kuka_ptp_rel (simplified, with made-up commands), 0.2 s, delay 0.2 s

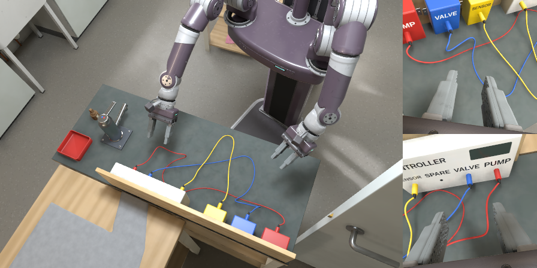R joints -3 14 87 32 73 10 96, 624 -123 154, 68 21 -70, 30 -95 1, 60. L joints 28 -19 77 93 98 27 46, 435 276 190, 64 -17 -75, -25 -97 0, 34. Torso joints 803. Base. Camera 828 395 1163, -28 -36 -89, -66 75 -9

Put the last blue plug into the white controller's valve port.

R: PTP_REL {A1 -0.01, A2 -0.32, A3 0.15, A4 0.17, A5 0.02, A6 -0.01, A7 -0.01}
